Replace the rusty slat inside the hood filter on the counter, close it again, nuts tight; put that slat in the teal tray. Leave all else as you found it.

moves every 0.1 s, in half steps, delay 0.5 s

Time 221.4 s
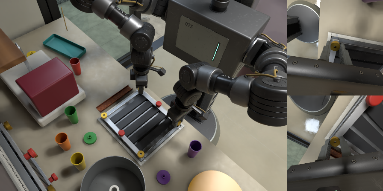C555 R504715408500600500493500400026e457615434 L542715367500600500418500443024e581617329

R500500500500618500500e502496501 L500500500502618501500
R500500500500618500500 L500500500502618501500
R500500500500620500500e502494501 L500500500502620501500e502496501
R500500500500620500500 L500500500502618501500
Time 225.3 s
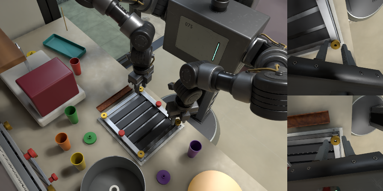C555 R504713408500600500564500576036e460610435 L542712367500600500598500522036e582613331

R443502478500432500500 L540478468500406500500e560490489
R442504477499430502500 L540478468500406500500e560492491
R442504477499428502500 L543478468501406498500e562494493
R443504478500430500500 L542478467501406498500e561494494
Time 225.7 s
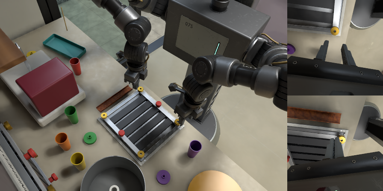C555 R497707405500600500540500592000e457607441 L549702362500600500575500566036e593606330

R446504481500432500500 L540478468498406499500e558494497
R452504483499440502500 L540480468498408499500e557496499
R457504484499448502500 L539480470500410500500e556498501
R468502485499458502500 L531484476500430500500e543498501
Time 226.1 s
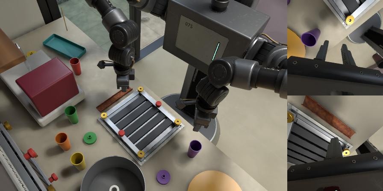C555 R485707400500600500490500599000e453609445 L557698355499600500513500599036e607604327

R477502490500470500500 L520490485500454500500
R488500496500486500500 L509494492500478500500
R496500499
hold
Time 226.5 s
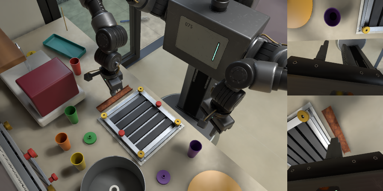C555 R473708396500600500445500584000e451611447 L566693347500600500446500584036e620603326

L499500502498500499500
hold
L500500500
R500504500
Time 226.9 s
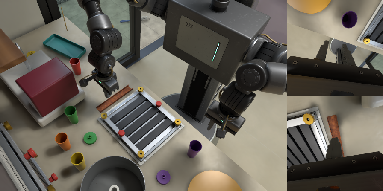C555 R469709394500600500431500572000e451611447 L570691344499600500423499564036e628603326

R500524500
R499546502
R499552502e492528484
R499546502
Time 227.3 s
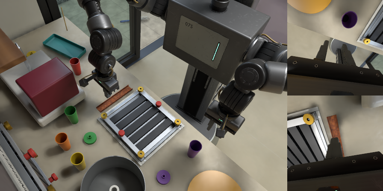C555 R469709394500600500431500572000e451611447 L570691344500600500423500564036e627603326

R502532501
R500520500e490526497
R500512500e489522501
R500506500500500500513e490516503
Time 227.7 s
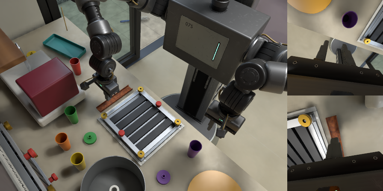C555 R469715394500600500431500572000e450614446 L570691344500600500423500564036e627603326

R500502500
hold
R500500500
hold
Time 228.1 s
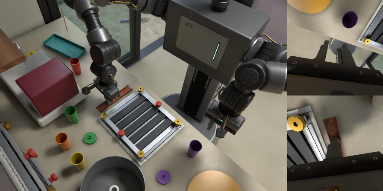C555 R469722394500600500431500572000e448620443 L570691344500600500423500564036e627603326

hold
hold
hold
R500488500
R500474500
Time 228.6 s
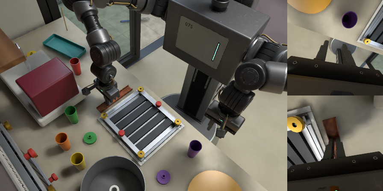C555 R469722394500600500431500572007e447622443 L570691344500600500423500564036e627603326

R502460501
R499448504
R486432514500506500500
R471422528500512500500
R453434547500520500500
R440454560500528500500e484476579
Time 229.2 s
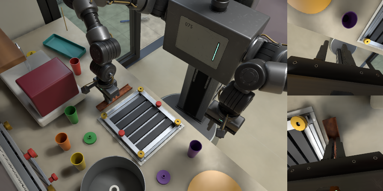C555 R469719394500600500431500572007e448620444 L570691344500600500423500564036e627603326

R432462564500530500500
R432464564500530500500
R430468567500530500500
R430474567502530501500
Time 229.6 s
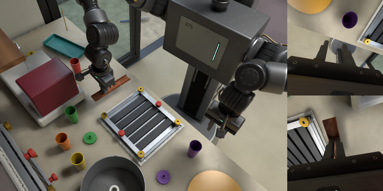C555 R465704399500600500436500577007e448612452 L570691344500600500423500564036e627603326

R428484568503532500500e491504569
R428494568501532498500e492508565
R426502569500534500500
R426510569502532501500
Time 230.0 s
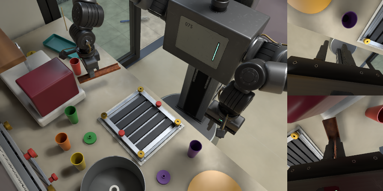C555 R450695413500600499455501589007e444608471 L570691344500600500423500564036e627603326

R426514571502532501500
R427514570502532501500
R428514568502532501500e495520545
R428512568500532503500e497518539
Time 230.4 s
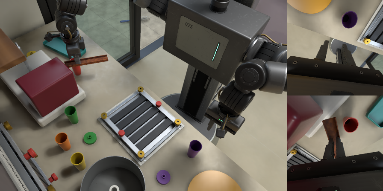C555 R434693428501600499477501597007e441610487 L570691344500600500423500564036e627603326

R427512567500532503500e497520533
R426514569500532500500e496522525
R426514569500532500500e495520519
R432512564502530501500e496516512
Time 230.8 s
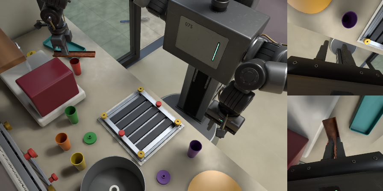C555 R418696443501600500502500600007e439616499 L570691344500600500423500564036e627603326

R448508550502522501500
R463506534502516501500
R482502514
hold
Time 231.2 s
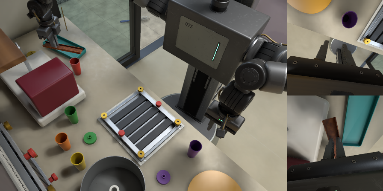C555 R402698458501600499527501596007e438621506 L570691344500600500423500564036e627603326

hold
hold
R500498500
hold
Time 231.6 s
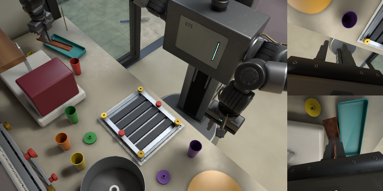C555 R392700468501600500541500591007e437624508 L570691345500600500423500564036e627603326

B500500495
B500500482
B500500469
R499502504 L498498503 B500500467
B500500479
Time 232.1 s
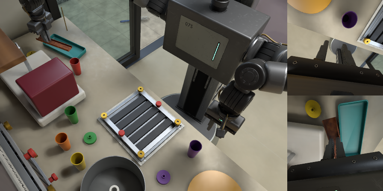C555 R391700468500600500541500591007e437624508 L570691344500600500423500564036e627603326

hold
hold
hold
R501498498
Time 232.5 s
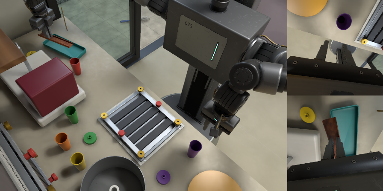C555 R392700477500600500546500589007e440624515 L565691345500600500427500568036e620603324

hold
hold
hold
hold
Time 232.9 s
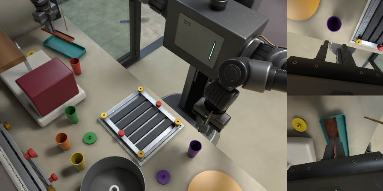C555 R393700485500600500549500587007e442624521 L560691346500600499429500571036e615602323

hold
hold
hold
hold
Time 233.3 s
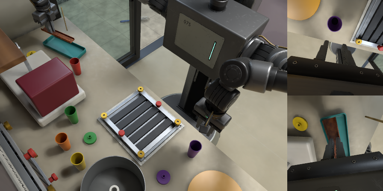C555 R393700485500600500549500587007e442624520 L560691346500600499429500571036e615602323

R508520496500502500500
R516542494
R518566495500504500500
R513580494
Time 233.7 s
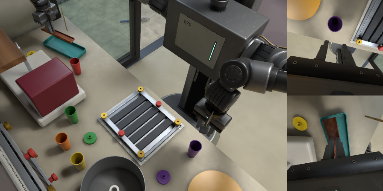C555 R393700485500600500549500587007e442624520 L560691346500600500429500571036e615602323

R508568496
R504546498e492532504
R501524498
R502512501
